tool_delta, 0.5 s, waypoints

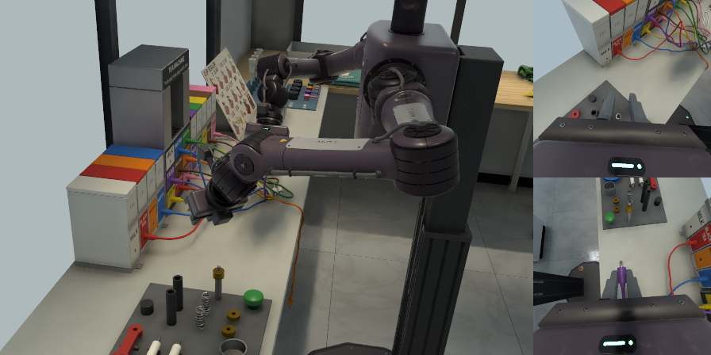R 19 633 1344, -10 82 -57, -98 0 18, 14. L -105 605 1042, -35 74 57, 85 0 52, 24. Base. Camera 1620, 2 44 90, 100 -5 0

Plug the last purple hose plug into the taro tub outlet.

R375579413461501555486 L500500500 B500500500
